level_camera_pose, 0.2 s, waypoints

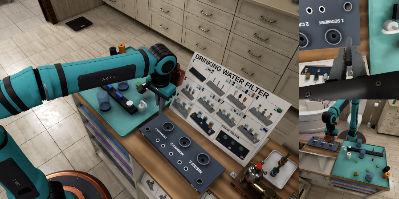R 23 681 594, 0 100 1, -73 -1 68, 11. Camera 844, -2 74 67, 100 3 0
R506670399500600501427499568011

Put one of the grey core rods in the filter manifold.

R514677391500600500427500568000
